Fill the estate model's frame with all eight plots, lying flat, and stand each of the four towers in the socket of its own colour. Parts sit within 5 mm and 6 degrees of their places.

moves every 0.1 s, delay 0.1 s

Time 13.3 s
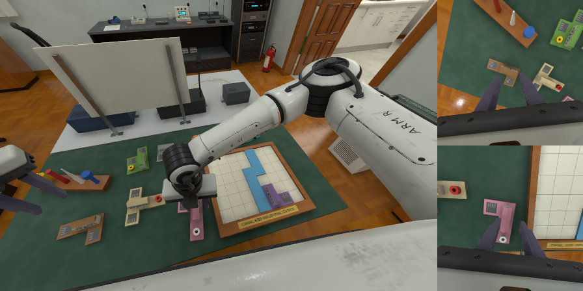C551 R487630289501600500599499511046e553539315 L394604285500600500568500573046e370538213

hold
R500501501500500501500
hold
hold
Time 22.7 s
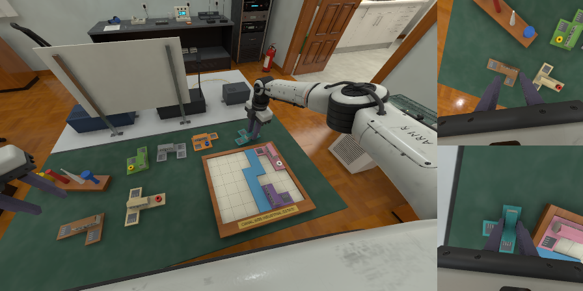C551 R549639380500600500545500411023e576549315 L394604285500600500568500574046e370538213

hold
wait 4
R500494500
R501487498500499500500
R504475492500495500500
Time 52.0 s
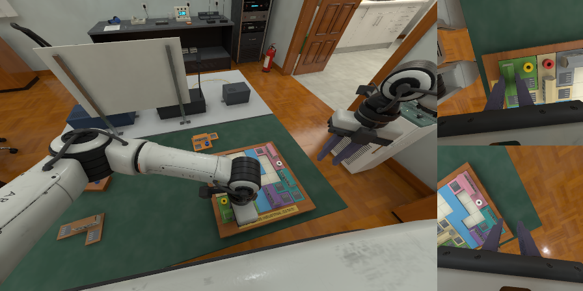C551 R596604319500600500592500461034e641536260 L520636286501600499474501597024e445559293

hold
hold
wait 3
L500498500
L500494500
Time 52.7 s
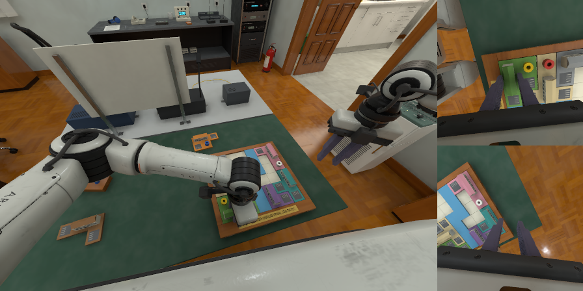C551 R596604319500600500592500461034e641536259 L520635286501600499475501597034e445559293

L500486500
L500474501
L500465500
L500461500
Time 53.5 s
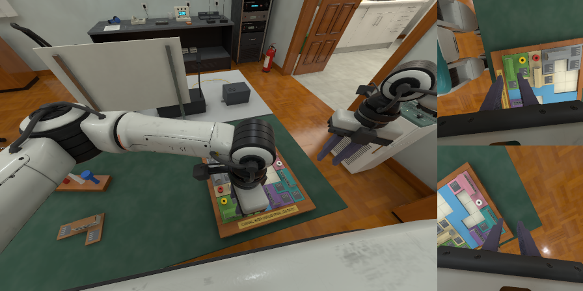C551 R596604319500600500592500461034e641536259 L520609287501600500474501597034e445545295

L500490499
hold
hold
hold
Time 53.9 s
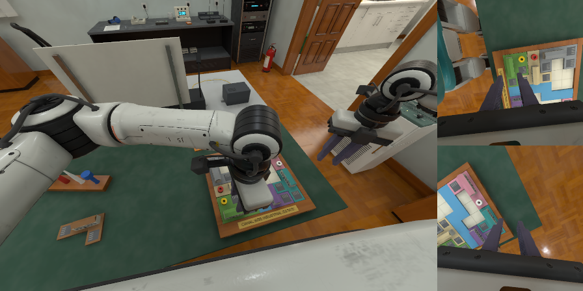C551 R596604319500600500592500461034e641536259 L520606286501600499474501597034e445544295

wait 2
B500500492
B501500477
L501500500 B502500460
B502500447
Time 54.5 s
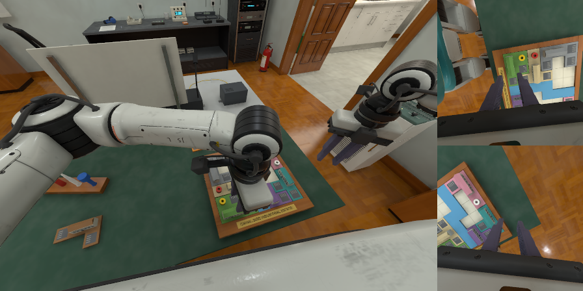C551 R596604319500600500592500461034e642536257 L520606286501600499474501597034e447544297

R501500499 B503500439
R501500499 B503500436
B503500438
B503500445
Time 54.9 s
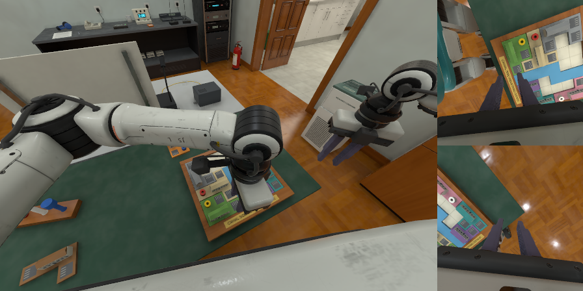C551 R596604319500600500592500461034e642536256 L520606286500600499475501597034e447544297

B502500456
B501499472
B501500489
R499500501
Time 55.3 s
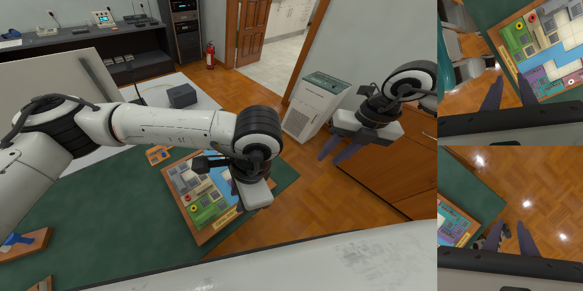C551 R596604319500600501592500461034e641536259 L520606286500600499474501597034e445544296

hold
L499500500
hold
R500500500
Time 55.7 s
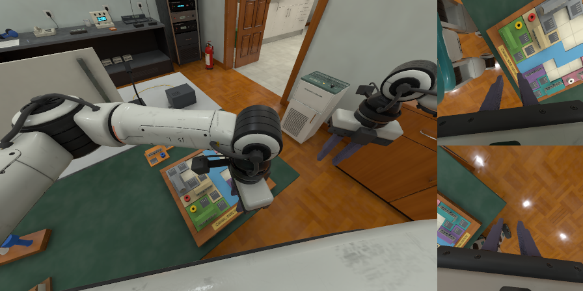C551 R596604319500600500592500461034e641536260 L520606286501600499474501597034e445544295

hold
hold
L496500502500498500512
L488500505500494500500
L473500510500485499500
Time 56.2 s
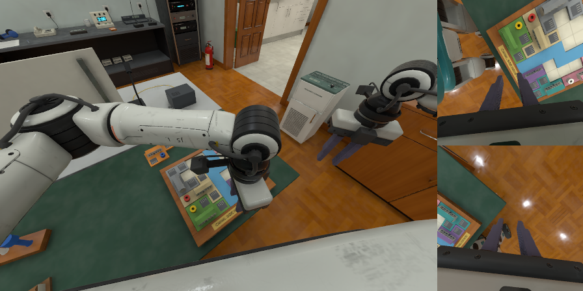C551 R596604319500600500592500461034e641536260 L517606287501600500470501596034e442544295

L459500516501476499500
L450500518501471499500
L446500517501469499500
L445500514501468499500
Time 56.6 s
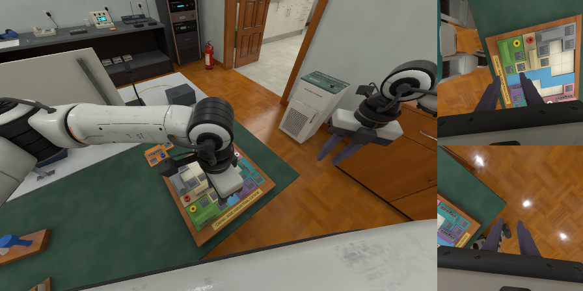C551 R596604319500600500592500461034e641536259 L500606294503600501439501579046e420545290

L445500512501467500500
L446500509501467500500
L448500506501467500500
L449500502501467500500
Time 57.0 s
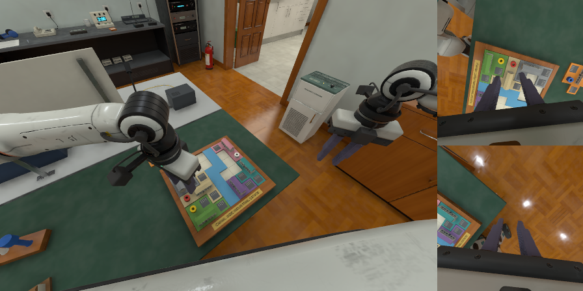C551 R596604319500600500592500461034e641536259 L475606298503600505408501539046e398545277

L450500500501468501500
L451500497501468501500
L452500493501468501500
L453500490501467501500
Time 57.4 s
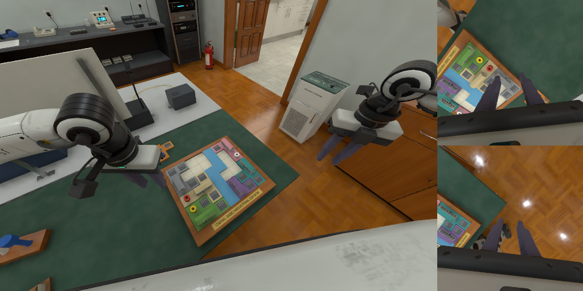C551 R596604319500600500592500461034e641536259 L453606298500600507401501489046e383544260

L454500487501467501500
L455500484501468502500
L456500481501468502500
L457500478501467502500
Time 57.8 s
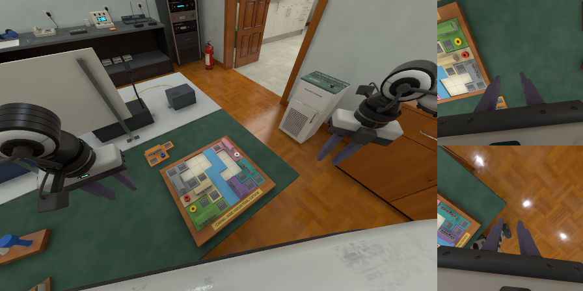C551 R596604319500600500592500461034e641536259 L433606292495600508418501442046e374543240

L458500475501467502500
L459500471500468502500
L460500468500468502500
L462501465500467502500
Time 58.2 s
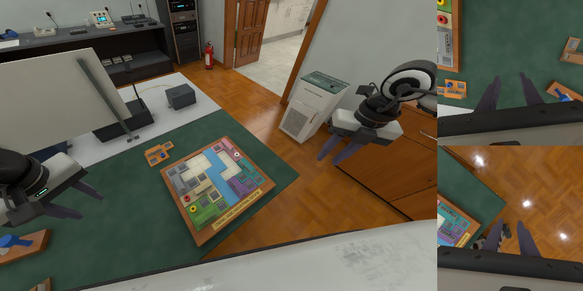C551 R596604319500600500592500461034e641536259 L412606278489599505463500407046e370539218

L463504462500467502500
L465513459500468502500
L466523456499468502500e513490449
L467531452499467501500e517489451
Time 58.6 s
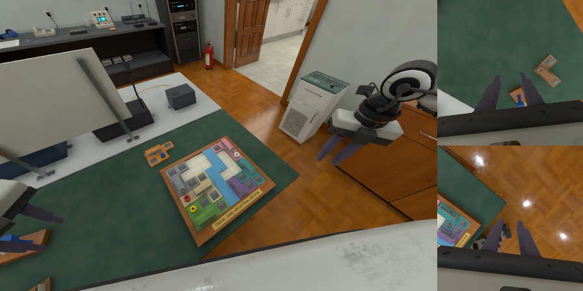C551 R596604319500600500592500461034e641536260 L396611259485599498513500401046e374533194

L468535451500468501500e520487457
L472536451499471502500e518487466
L477533455499474502500e515490477
L485522470499482501500
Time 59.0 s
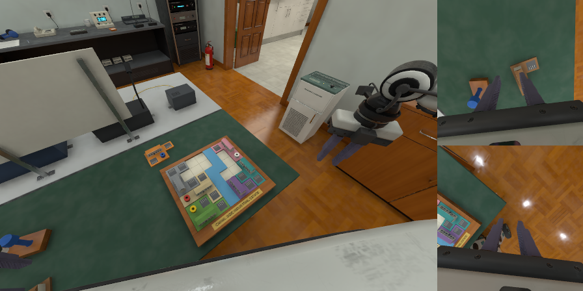C551 R596603319500600500592500461034e641536260 L385625241486599491552500414046e382528178

L492512484499491501500
L497504494
L499500498500499500500
L500500500
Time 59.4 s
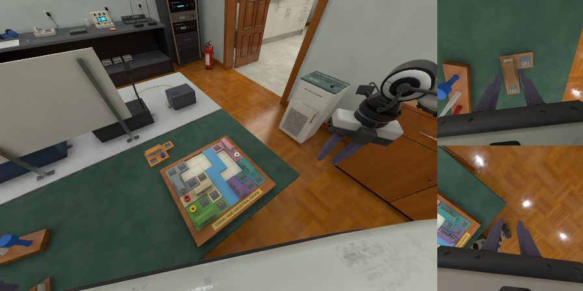C551 R596604319500600500592500461034e641536259 L381630234486598489563500422046e383527176

hold
hold
hold
L500505500500501500500
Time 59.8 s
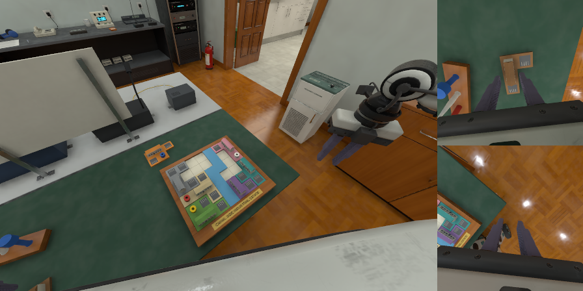C551 R596604319500600500592500461034e641536260 L381630234487598489563500422046e383527176

L501511500
L500514500
L500514500
L500512500
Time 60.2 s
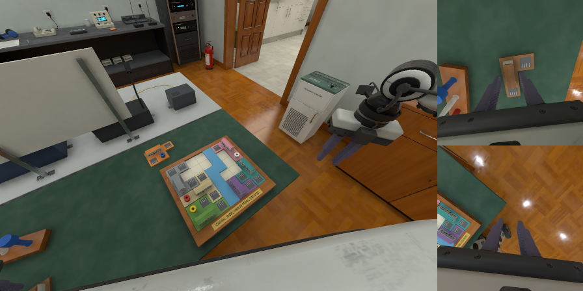C551 R596604319500600500592500461034e641536260 L381636234487598489562500422046e381528179

L500509500500500500460
L500506500500500500460
L500503500500500500460
L500501500500500500464
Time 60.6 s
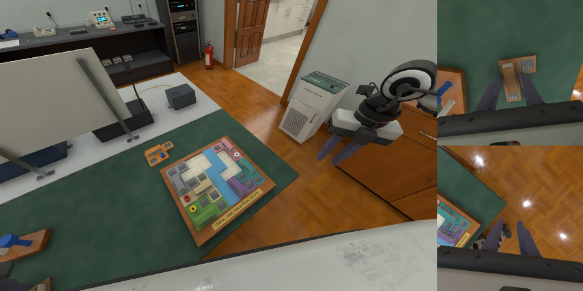C551 R596604319500600500592500461034e641536260 L381639234487598489562500422023e380529181

hold
hold
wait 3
L500495500
L501487501
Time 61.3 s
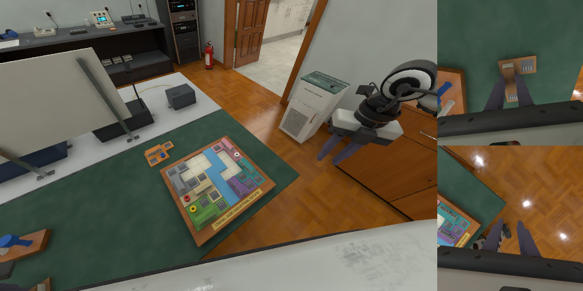C551 R596604319500600500592500461034e641536260 L381638234487598489562500422023e380528181

L506474507500503500500
L513464515500505500500
L524469527500509500500
L533480537500514500500
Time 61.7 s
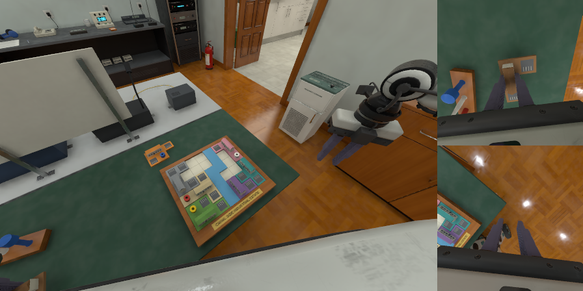C551 R596604319500600500592500461034e641536260 L389624243485598491553500415023e380528181

L539491543500516500500
L542497545500516500500
L544500544500516500500
L544500543500516499500
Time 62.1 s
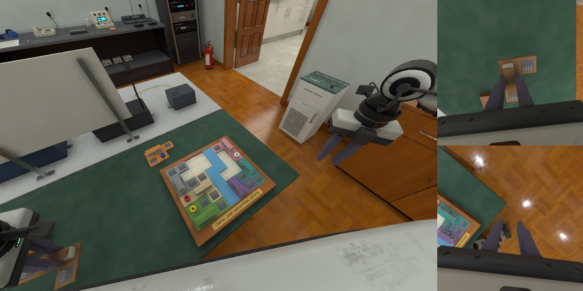C551 R596604319500600500592500461034e641536260 L408623262483598494530500405023e371538208

L544500542500517499500e500521573
L545500541500517500500e508516575
L546500540501517500500e517515572
L547500539500516499500e523514566
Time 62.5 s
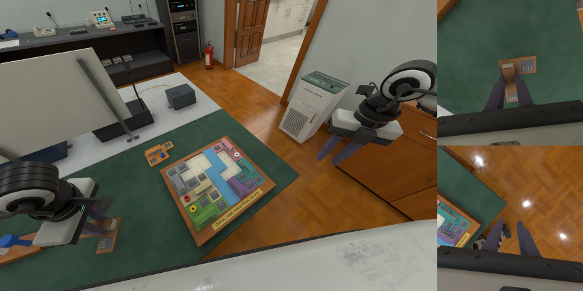C551 R596604319500600500592500461034e641536260 L426623278482598498508500400023e374547241

L548500538500516499500e529511562
L549500537501517499500e534507557
L549500536501517500500
L549500535501517500500
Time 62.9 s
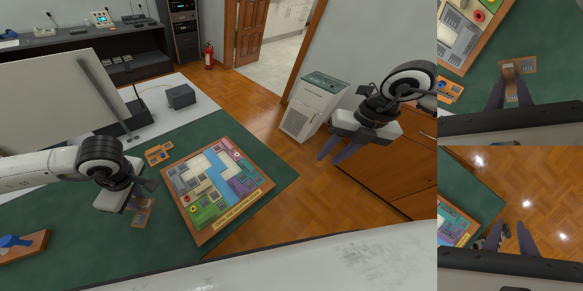C551 R596604319500600500592500461034e641536260 L450623297482598503479499402023e389551267

L550500535501517499500
L551499534501516499500
L552499533501516499500
L552500532501517499500e547496528
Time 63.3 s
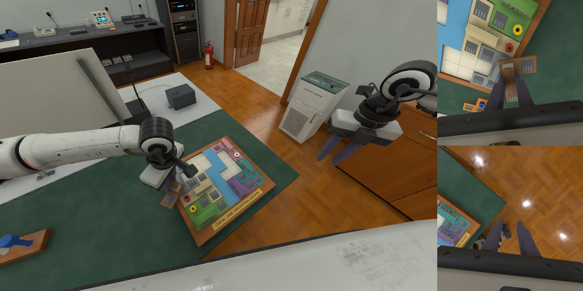C551 R596604319500600500592500461034e641536260 L473623312483598507456499410023e409553284

L553500531501517499500
L553500530501517499500
L554500530501517499500
L554500529501516499500
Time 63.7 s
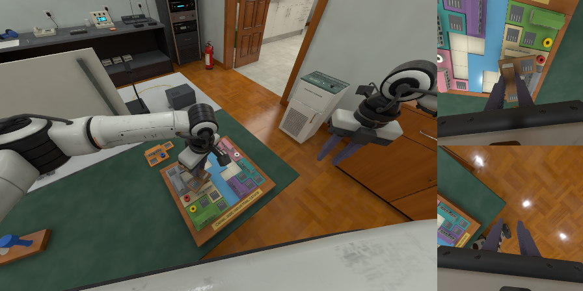C551 R596604319500600500592500461034e641536260 L496623325486598510434498425023e432551293

L555500528501516499500
L553501526501516499500
L544506521501513499500
L532511515502510499500
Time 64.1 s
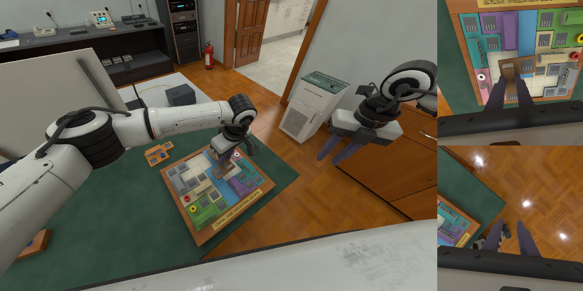C551 R596604319500600500592500461034e641536260 L516624334488599512421498439023e456550294

L517516509502506499500
L505519504
L500515502
L499508501
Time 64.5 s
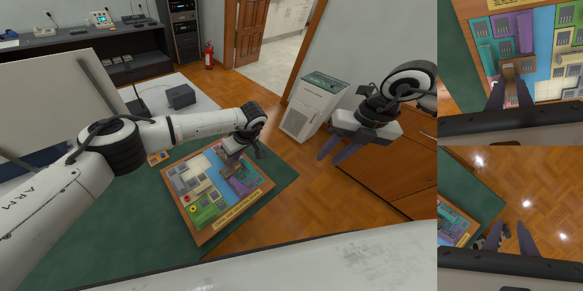C551 R596604319500600500592500461034e641536259 L521631336490598515418500443023e461554293

L499503500
hold
hold
L500501500
L500502499
